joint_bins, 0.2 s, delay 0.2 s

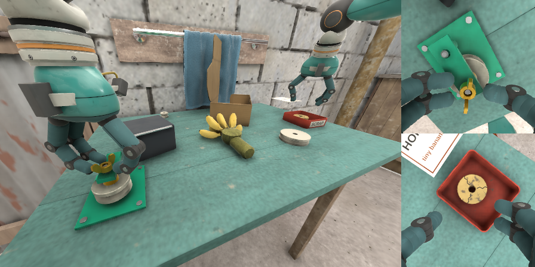R joints 78 90 -58 85 77 -73 156, 570 -534 104, 24 -24 -94, -73 -69 -1, 59, tips 0 -39 145, 12 38 147, -12 38 147. L joints 100 52 -76 124 -98 85 -23, 384 74 60, 1 0 -100, -46 -89 0, 29, tips 0 24 130, 12 -22 130, -12 -22 130. Torso joints 396. Base. Head -15 26. Camera 186 -24 203, 87 -24 -43, -26 -97 0

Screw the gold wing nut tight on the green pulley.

129 129 128 128 128 128 128 121 128 128 128 128 128 128 128 128 128 136 131 128 131 135 128 120 108 128 137 132 128 115 136 128 115 136 127 128 128 128 128 128
